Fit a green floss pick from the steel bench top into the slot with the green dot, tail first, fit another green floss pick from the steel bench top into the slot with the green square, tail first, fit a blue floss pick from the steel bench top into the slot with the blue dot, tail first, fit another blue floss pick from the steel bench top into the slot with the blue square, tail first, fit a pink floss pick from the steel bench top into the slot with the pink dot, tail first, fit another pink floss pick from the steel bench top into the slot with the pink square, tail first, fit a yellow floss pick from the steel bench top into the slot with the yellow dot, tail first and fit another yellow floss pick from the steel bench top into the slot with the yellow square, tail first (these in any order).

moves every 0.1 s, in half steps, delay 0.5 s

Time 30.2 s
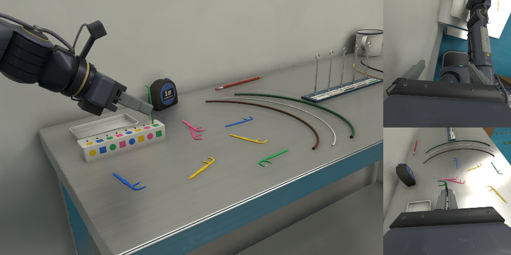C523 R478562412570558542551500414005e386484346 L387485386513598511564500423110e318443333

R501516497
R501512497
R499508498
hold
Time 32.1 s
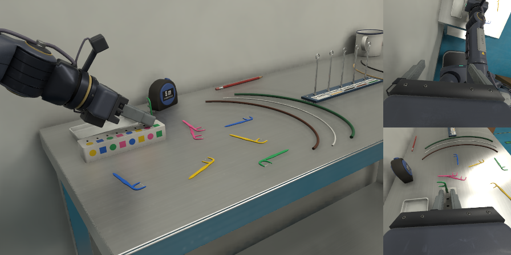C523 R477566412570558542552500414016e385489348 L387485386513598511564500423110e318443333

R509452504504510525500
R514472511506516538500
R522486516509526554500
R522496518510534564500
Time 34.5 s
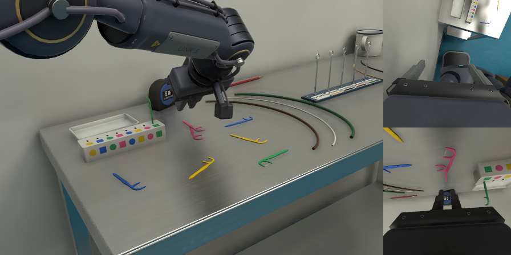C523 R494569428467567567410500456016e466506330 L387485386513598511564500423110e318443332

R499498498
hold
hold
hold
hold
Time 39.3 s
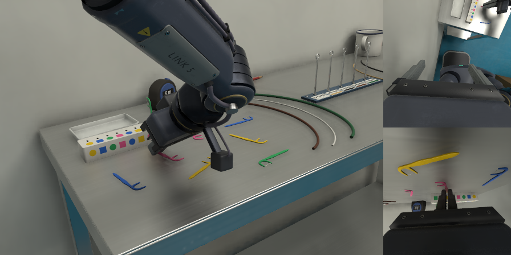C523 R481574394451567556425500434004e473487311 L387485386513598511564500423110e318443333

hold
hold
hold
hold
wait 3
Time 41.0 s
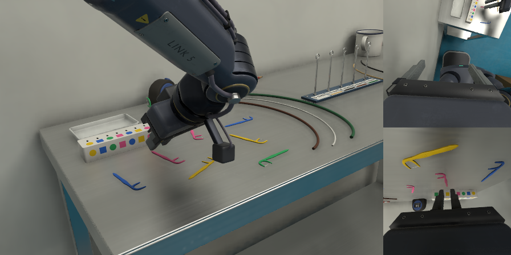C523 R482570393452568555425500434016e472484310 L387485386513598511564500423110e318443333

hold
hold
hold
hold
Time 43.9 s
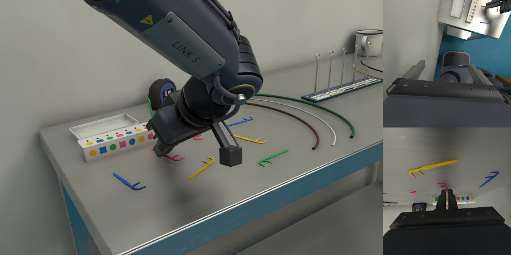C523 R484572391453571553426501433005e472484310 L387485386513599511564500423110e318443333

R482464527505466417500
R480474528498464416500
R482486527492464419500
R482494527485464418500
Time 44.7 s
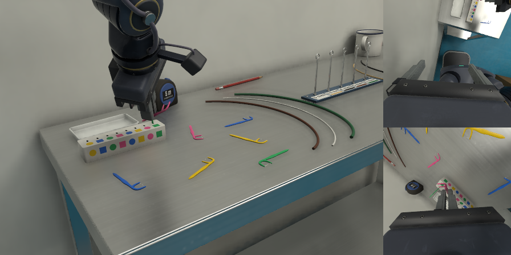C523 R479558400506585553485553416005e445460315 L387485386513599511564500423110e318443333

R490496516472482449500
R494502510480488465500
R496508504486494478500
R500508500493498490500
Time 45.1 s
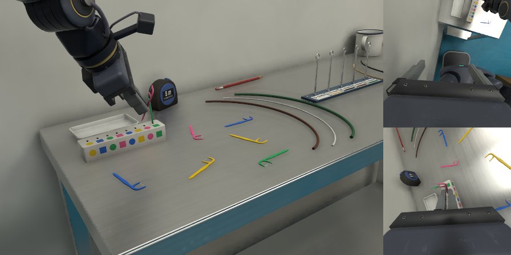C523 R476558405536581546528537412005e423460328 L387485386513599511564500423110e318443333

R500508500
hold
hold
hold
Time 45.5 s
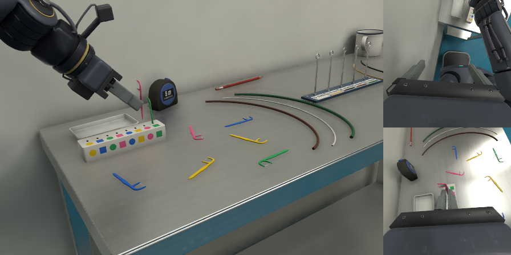C523 R473558410559572537550503413005e396471340 L387485386513599511564500423110e318443333

hold
hold
hold
hold
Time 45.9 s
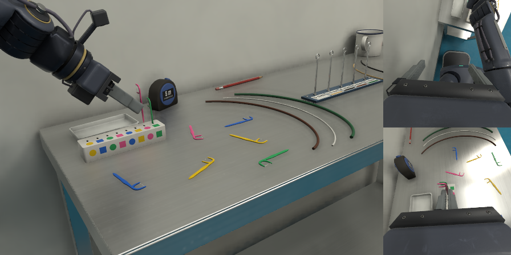C523 R473560410561571536551500414005e395473341 L387485386513598511564500423110e318443333

R500502496
R500506496
R501510497
R501508497
R501504497
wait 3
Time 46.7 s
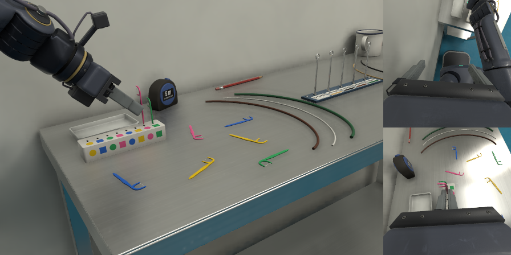C523 R473561410561571536550500414005e395473341 L387485386513598511564500423110e318443333

R499508498
R499516498
R499520498
R501518497
R501514497
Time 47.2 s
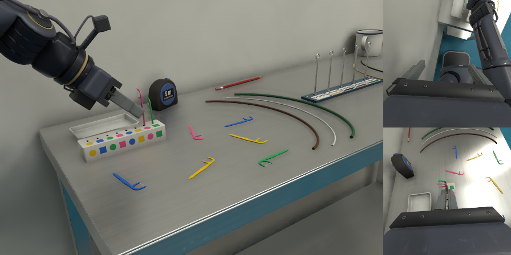C523 R474562410561571536550500414005e395474342 L387485386513598511564500423110e318443333

R499508498
hold
hold
hold
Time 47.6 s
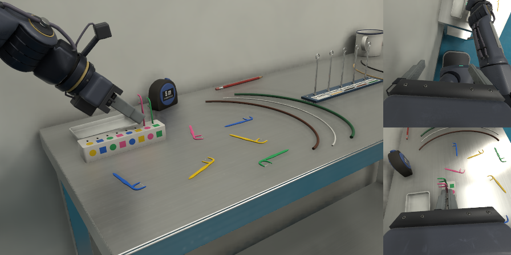C523 R474566410561571536551500414005e395477344 L387485386513598511564500423110e318443333

R500500496500500500511
hold
hold
hold
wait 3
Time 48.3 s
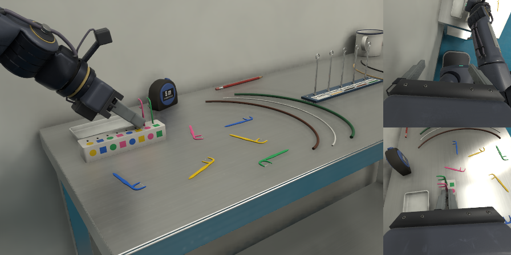C523 R473567410561571536551500414005e395478344 L387485386513598511564500423110e318443333

hold
R493492495
R487484491
R485478488
R487480484496498502500
R501488479488498508500
R517494471481496516500
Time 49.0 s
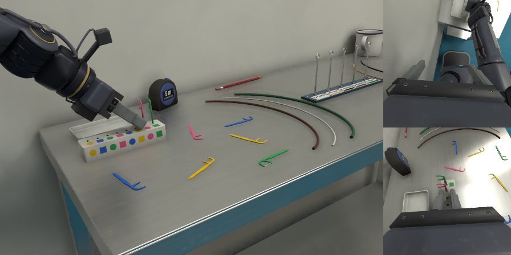C523 R473567410561571536550500414016e394477344 L387485386513598511564500423110e318443333

R534500456471492526500
R545498443462488535500
R557496431454484546500
R559498423450482552500
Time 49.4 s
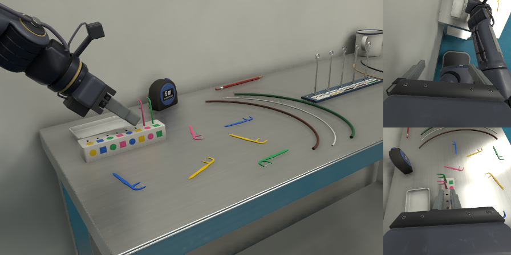C523 R471564408561571535551499414016e393474341 L387485386513598511564500423110e318443333

R564504418450480557500
R560514420454478559500
R555524427459480557500
R547528438466484548500
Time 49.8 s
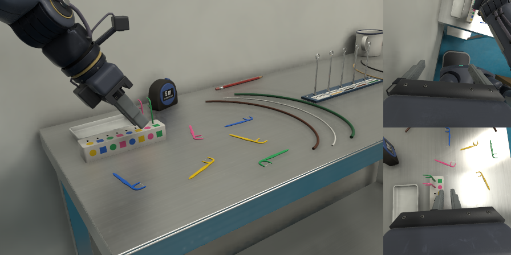C523 R477564399545586522556491418016e415465335 L387485386513598511564500423110e318443333

R531530455478490536500
R519528468486492525500
R509520482491496513500
R503510492
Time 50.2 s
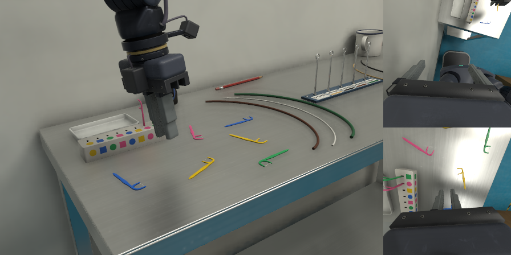C523 R491565382502599489573491432016e451478329 L387485386513598511564500423110e318443333

R501504497
hold
hold
hold
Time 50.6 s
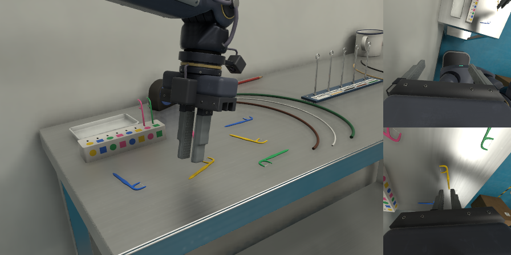C523 R497570374481595475579500438016e460491331 L387485386513598511564500423110e318443332

hold
hold
hold
R497510499
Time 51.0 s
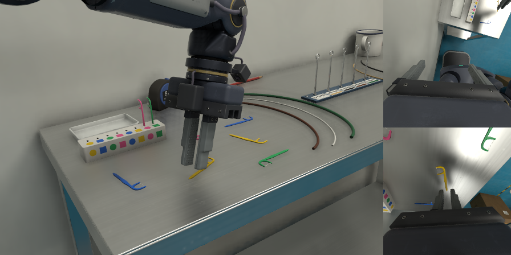C523 R498572373479594473579500438016e461494331 L387485386513598511564500423110e318443333

R498520501
R498520501
R500510500500498500500
R499502498
R499502498500500500500
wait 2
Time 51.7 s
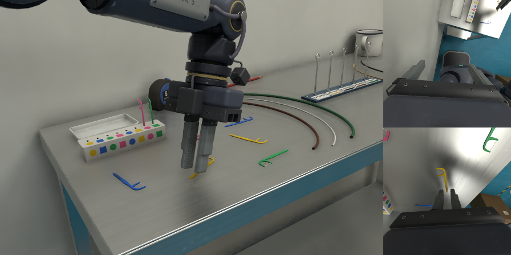C523 R498575373479594473579500438016e461496332 L387485386513598511564500423110e318443333

R499502498500500500484
hold
hold
hold
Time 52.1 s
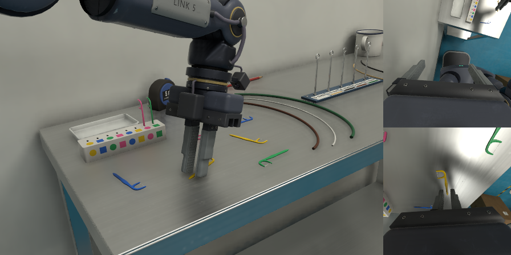C523 R498575373479594473579500439016e462497332 L387485386513598511564500423110e318443333

hold
hold
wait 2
R497496499
R497492499
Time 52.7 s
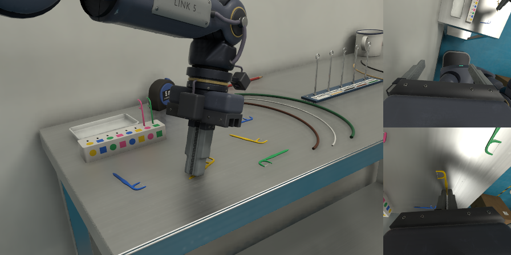C523 R498575373479594473579500439004e462497332 L387485386513598511564500423110e318443333

R494482501502506499500
R486474503501514497500
R471476510502530495500
R457486517504548494500
R439492526506570495500
R426496531506588495500
R419498534504598498500
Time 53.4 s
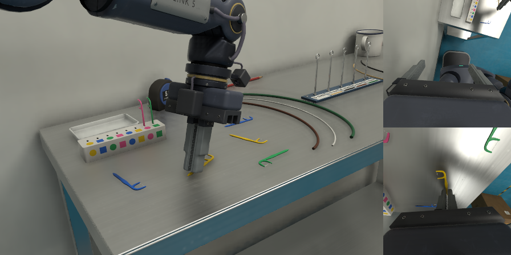C523 R497572374479594474576500435004e461494331 L387485386513598511564500423110e318443333

R417498535504600503500
R424498532502590508500
R438498524502572508500
R457506517502552508500
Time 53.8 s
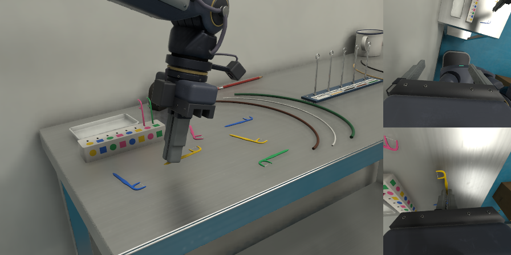C523 R487571378475596486546499411004e458486330 L387485386513598511564500423110e318443333

R474510511501532506500
R488516504
R496516500500504500500
R499514498
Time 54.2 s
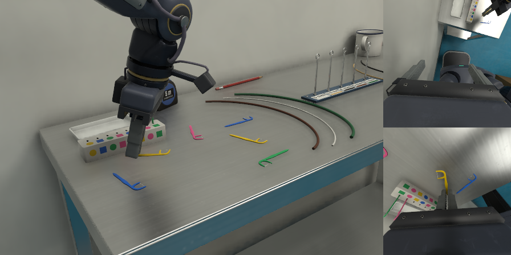C523 R470571386470595508475501403004e449473327 L387485386513599511564500423110e318443333

R499508498
hold
hold
hold
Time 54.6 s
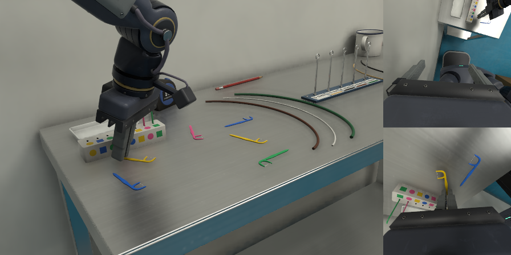C523 R466573388469594513462500408004e449472327 L387485386513598511564500423110e318443333

R499498498500500500512
hold
hold
hold
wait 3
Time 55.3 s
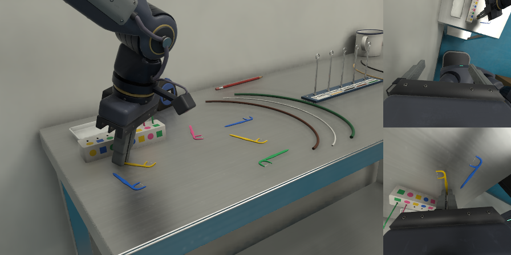C523 R466575387469594513461500408004e449473328 L387485386513598511564500423110e318443333

hold
R499494498
R499488498501500502500
R501480497502500504500
R502476499505500509500
R504478498507500519500
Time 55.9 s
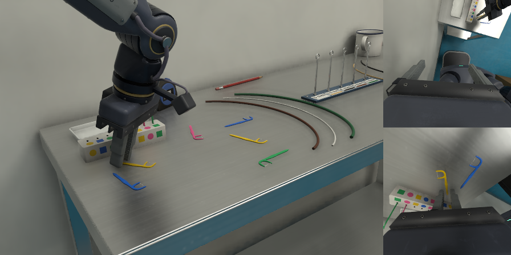C523 R466575387469594513461500408016e449473328 L387485386513598511564500423110e318443333

R507486496513500529500
R512496492515500539500
R513498491519500546500
R513498491520500548500
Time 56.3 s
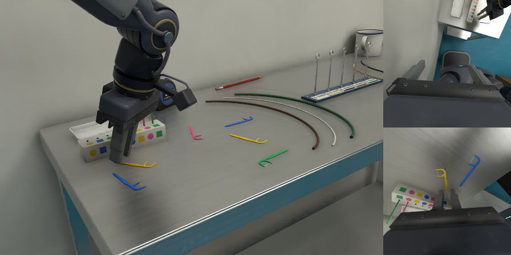C523 R466572387467593514461500408016e449472327 L387485386513598511564500423110e318443333

R512498492521500545500
R508498494516500537500
R505500497510500524500
R500500500505500513500
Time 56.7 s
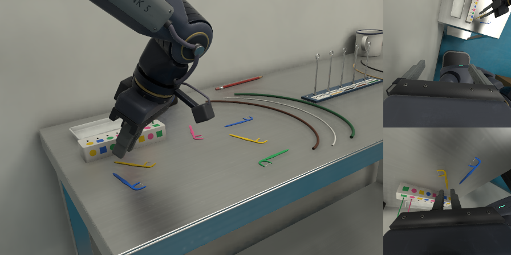C523 R468570387447582522461500408016e458477322 L387485386513598511564500423110e318443333

R499502498503500505500
hold
hold
hold
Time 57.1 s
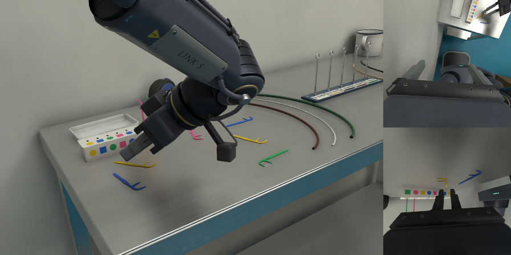C523 R471570385426560531461500408016e471490317 L387485386513598511564500423110e318443333

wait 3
R497510499
R497520499
R497520499
R497512499
R497504499
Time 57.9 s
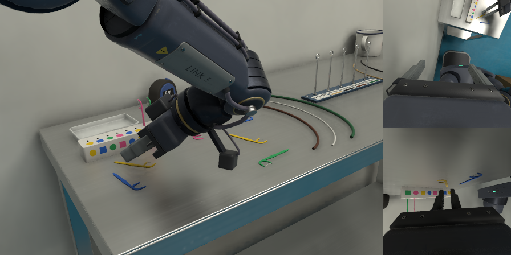C523 R471570385424556532461500408016e473494317 L387485386513598511564500423110e318443333

hold
hold
R497502499500500500484
hold
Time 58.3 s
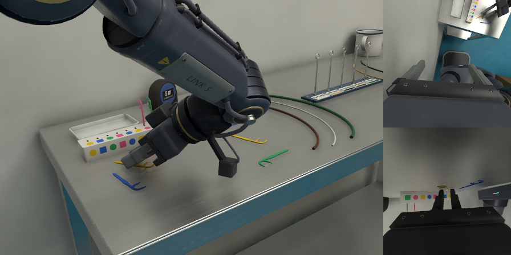C523 R471574385424556532461500408016e473496318 L387485386513598511564500423110e318443333

hold
hold
hold
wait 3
R500494500
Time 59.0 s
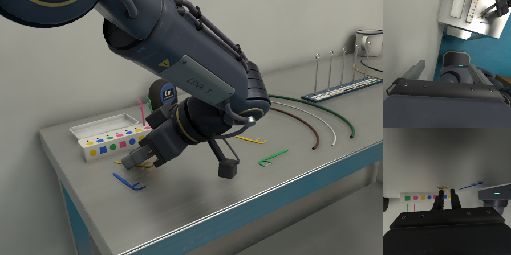C523 R470574385423556532462500408006e474497318 L387485386513598511564500423110e318443333

R498486501
R498470501501500497500e489476501
R496458502504498491500
R499452507510498479500
R497454513513496469500
R497454520519492452500
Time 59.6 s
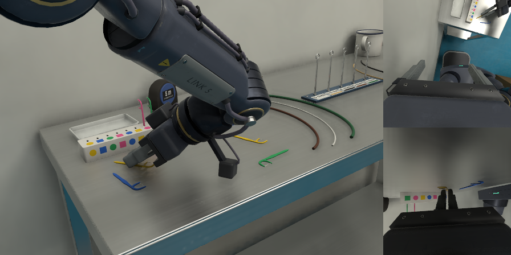C523 R471573386424556532461500408005e473496317 L387485386513599511564500423110e318443333

R496456527521486440500
R496454531518482430500
R497458530516480425500
R496470531513478424500
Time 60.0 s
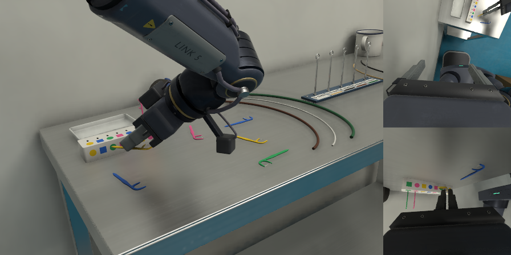C523 R470564387431564535463511408005e469484316 L387485386513598511564500423110e318443333

R496484531508476422500
R498494532500476424500
R498498532495474424500
R496500531489474425500
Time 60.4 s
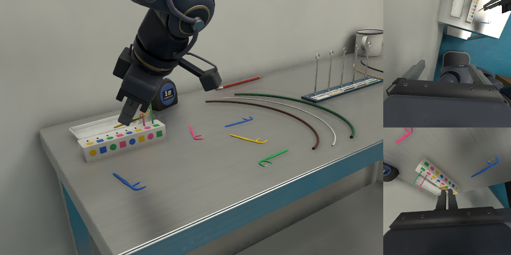C523 R470556393458582538482534407005e459470314 L387485386513599511564500423110e318443333

R497500529484476429500
R497500526484480438500
R499504521486486451500
R498516514487490466500
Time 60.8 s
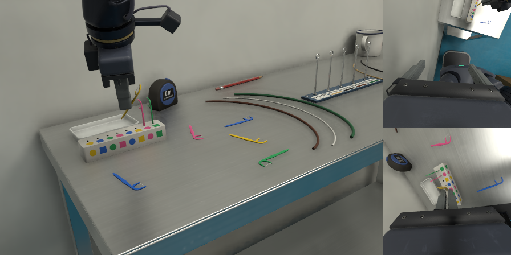C523 R470554399500593537520536409005e441459317 L387485386513599511564500423110e318443333

R499526507492494479500
R500526500497498490500
R499520498
R499508498
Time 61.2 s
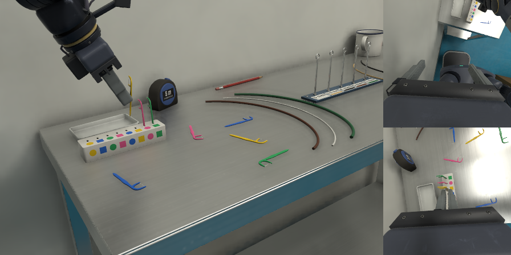C523 R469554406538587531547511412005e418459328 L387485386513599511564500423110e318443333

hold
hold
hold
hold
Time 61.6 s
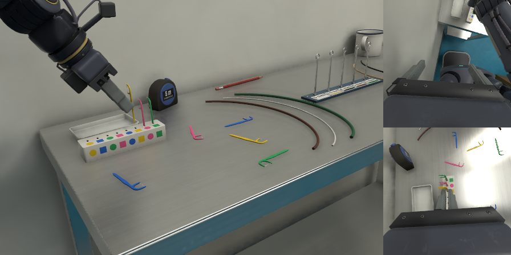C523 R469559407548583529551500414005e407465335 L387485386513599511564500423110e318443333

hold
R501502497
R501504497497500499500
R500508496
R498508496
R500506496
hold
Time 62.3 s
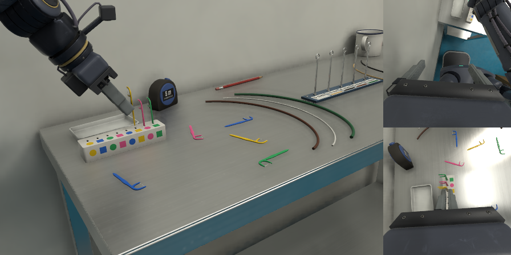C523 R469560407548583529551500414005e407466336 L387485386513598511564500423110e318443333

hold
hold
R499506498
R499516498
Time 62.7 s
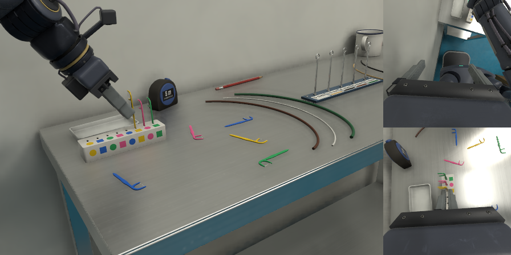C523 R469561407548583528551499414005e407467337 L387485386513598511564500423110e318443333

R499522498
R499522498
R499516498
R501510497
hold
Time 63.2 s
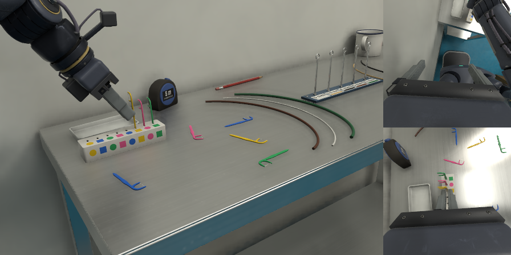C523 R469563407548583528551499414005e407468338 L387485386513598511564500423110e318443333

hold
hold
R501502497500500500511
hold
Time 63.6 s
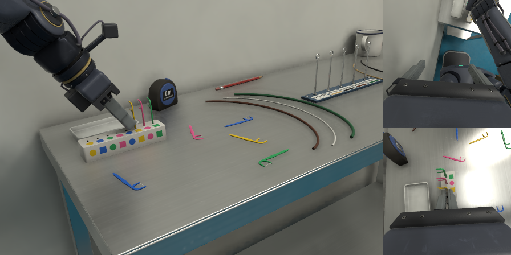C523 R469567407548583528551499414005e407470339 L387485386513598511564500423110e318443333

hold
hold
R499498498
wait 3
R495490494
